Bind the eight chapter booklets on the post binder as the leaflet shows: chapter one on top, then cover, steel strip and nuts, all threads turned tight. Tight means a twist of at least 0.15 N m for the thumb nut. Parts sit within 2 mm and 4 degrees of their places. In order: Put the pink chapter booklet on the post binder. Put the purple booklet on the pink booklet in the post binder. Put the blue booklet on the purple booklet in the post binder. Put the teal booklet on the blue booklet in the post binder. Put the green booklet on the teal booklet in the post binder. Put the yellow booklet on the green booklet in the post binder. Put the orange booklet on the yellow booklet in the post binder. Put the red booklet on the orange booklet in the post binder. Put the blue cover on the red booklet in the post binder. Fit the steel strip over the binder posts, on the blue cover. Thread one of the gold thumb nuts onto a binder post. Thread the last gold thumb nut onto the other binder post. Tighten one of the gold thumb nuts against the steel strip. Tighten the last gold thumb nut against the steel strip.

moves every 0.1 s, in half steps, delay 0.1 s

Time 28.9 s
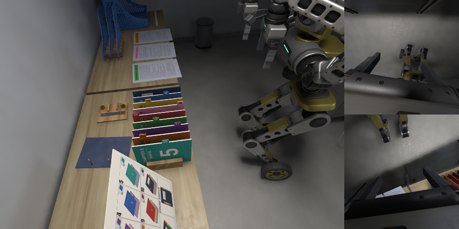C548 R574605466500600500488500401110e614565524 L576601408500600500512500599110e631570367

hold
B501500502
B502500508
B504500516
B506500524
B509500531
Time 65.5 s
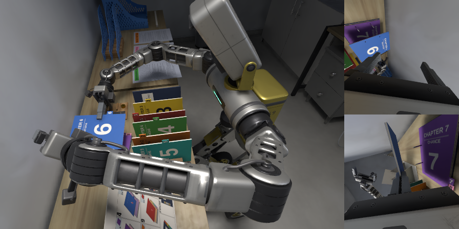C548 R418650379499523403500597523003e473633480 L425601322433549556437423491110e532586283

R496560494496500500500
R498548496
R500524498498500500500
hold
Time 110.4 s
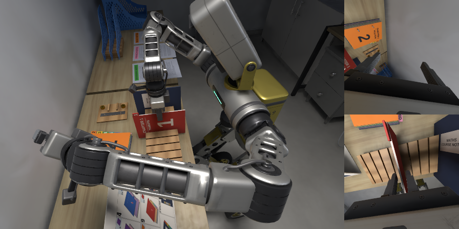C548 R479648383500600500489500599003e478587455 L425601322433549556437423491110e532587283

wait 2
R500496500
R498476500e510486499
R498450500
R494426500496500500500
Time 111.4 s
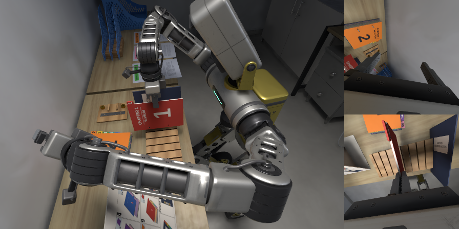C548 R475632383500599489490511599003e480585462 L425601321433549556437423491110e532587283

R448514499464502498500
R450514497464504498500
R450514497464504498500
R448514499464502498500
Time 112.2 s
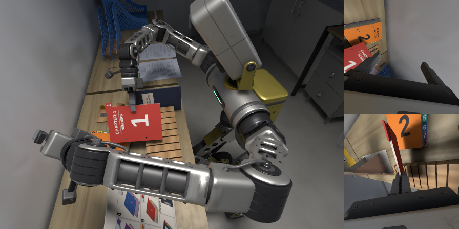C548 R452639382502579439495561579003e478608483 L425601322433549556437423491110e532587283

R442520501464502498500
R440522501464502498500
R440524503464504500500
R438526503464504500500
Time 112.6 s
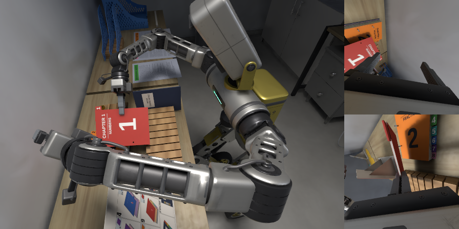C548 R439644383502560420497580560003e478621487 L425601322433549556437423491110e532587283

R438526503466502498500
R436526503466502498500
R438528501464504500500
R448538493468504500500
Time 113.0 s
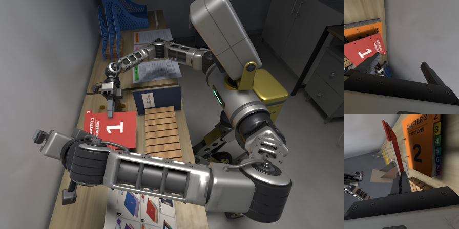C548 R425649383501538407499593538003e476635484 L425601322433549556437423491110e532587283

R459548482474502499500
R475546473484500499500e490542466
R489538475492500500500e495526476
R497520484496502500500e497514488
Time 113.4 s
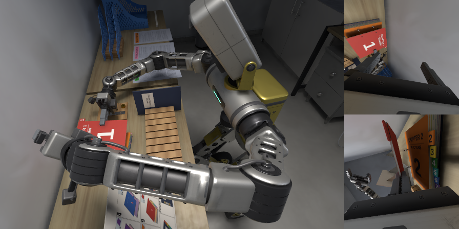C548 R417660379500522402500598522003e474645478 L425601322433549556437423491110e532587283

hold
R502498500500500500500
hold
hold
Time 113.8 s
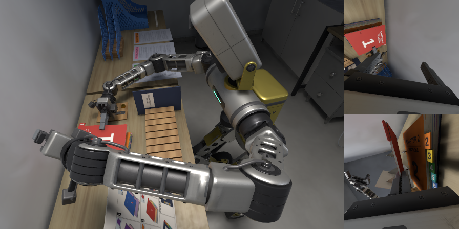C548 R418661378499521402500598521003e474646477 L425601322433549556437423491110e532587283

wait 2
R500506502
R500512502
R498516500
R500516500498500500500
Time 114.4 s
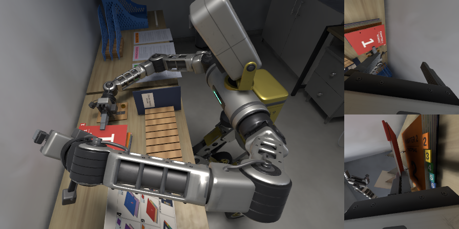C548 R418662378499521402500598521003e474647477 L425601322433549556437423491110e532587283

R500520500
R500524500500500502510
R500518500502500502507
R502506500502500500500
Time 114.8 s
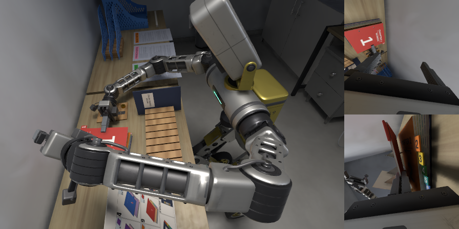C548 R418667378499520402500598520012e475649476 L425601322433549556437423491110e532587283

R502500500
R500500500500500500511
hold
hold
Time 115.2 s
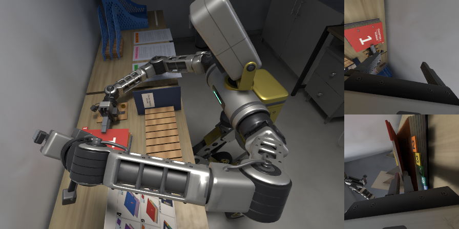C548 R418667378499520402500598520022e475649477 L425601322433549556437423491110e532587283

hold
R500498502500500500511
hold
R500500506
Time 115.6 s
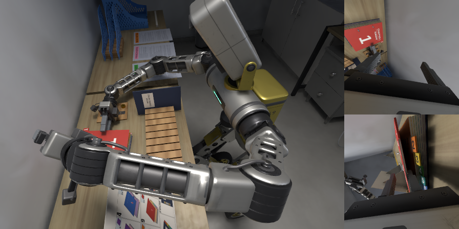C548 R418667379499520402500598520033e475649477 L425601322433549556437423491110e532587283

R499500528
R501496550502500500500
R503470554506500500500
R508444544514498501497
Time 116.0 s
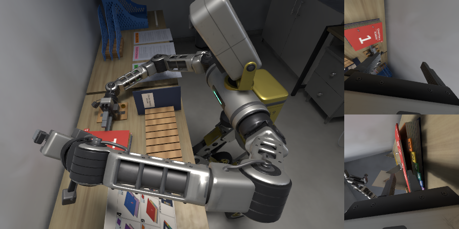C548 R418664387499522403500597522033e477647482 L425601322433549556437423491110e532587283

R515440527524496501500
R519450517534496502496
R521454513538498502500
R523454513538498502500
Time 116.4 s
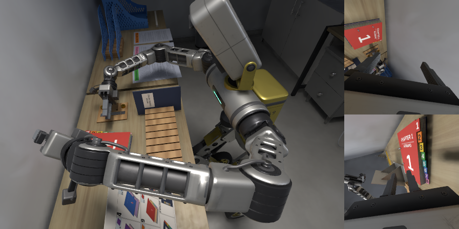C548 R422653392500544410498590544028e477633487 L425601322433549556437423491110e532587283

R529456517538498502500
R535460520540498502497
R543464524540498502500
R549466525538496500500
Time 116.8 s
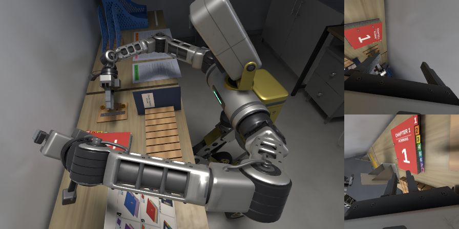C548 R429644396501568426496574568025e478620487 L425601322433549556437423491110e532587283

R556470529538496500500e512446501
R562472531538496502500e514446501
R566474533538496502500
R568476534538498502500
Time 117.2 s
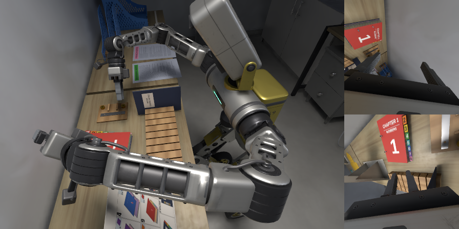C548 R442637402501586448493552585025e482609488 L425601322433549556437423491110e532587283

R572476536540498502500
R574476536540496500500
R574476536538496500500
R576478538538496500500
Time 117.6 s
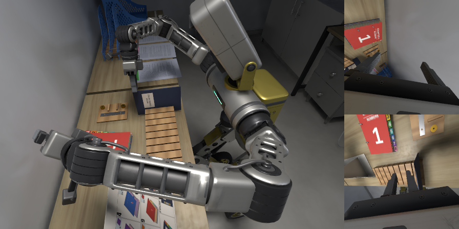C548 R458632410500597475491525596025e485601488 L425601322433549556437423491110e532587283

R578484538538496500500e516462493
R576496536534496500500e518468497
R559514527522498501500
R539528518510500499500
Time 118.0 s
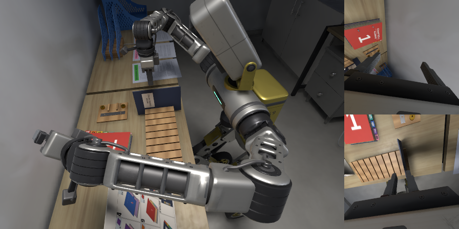C548 R473632418499600499489501599025e488595487 L425601322433549556437423491110e532587283

R518522509504500498500
hold
hold
hold
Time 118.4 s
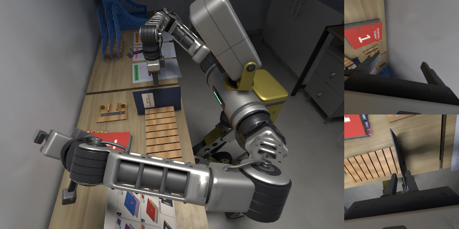C548 R475634419500600500489500599025e488596488 L425601322433549556437423491110e532587284

hold
R500516498
R500532498
R500546500
R500550500498498500500
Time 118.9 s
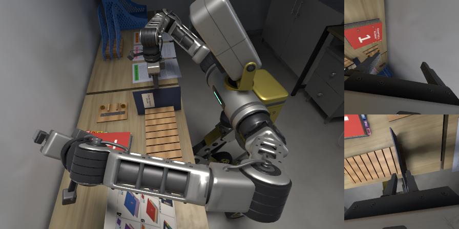C548 R475639419500600500489500599025e487598489 L425601322433549556437423491110e532587284

R500542500
R500530500
R500516500
hold
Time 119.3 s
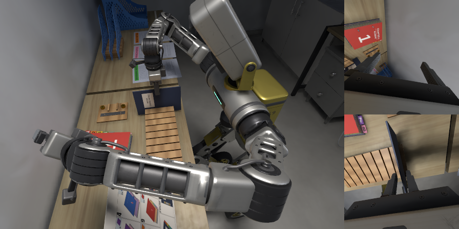C548 R475647419500600500488500599025e487601490 L425601322433549556437423491110e532587284

hold
R500500500500500500475
hold
hold
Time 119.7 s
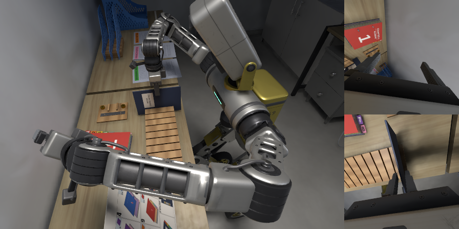C548 R475647419500600499488501599002e487601490 L425601322433549556437423491110e532587283

hold
R500496500
R500476500
R500452498
R494428494496500500500e510470491
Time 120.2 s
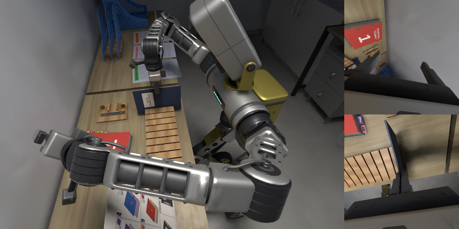C548 R475642419500600500489500599002e487599489 L425601322433549556437423491110e532587283

R487420491490500501500
R475450481478502499500
R463492474470502498500
R454516470464502498500
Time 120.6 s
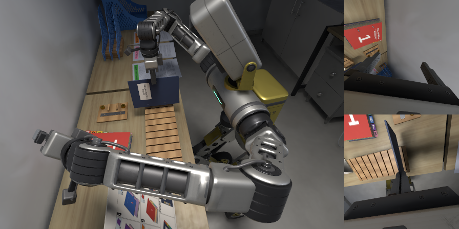C548 R472632416501599489489511599002e488598490 L425601322433549556437423491110e532587283

R454518470464504498500
R456516470464504498500
R454516470464502500500
R452518470464502500500
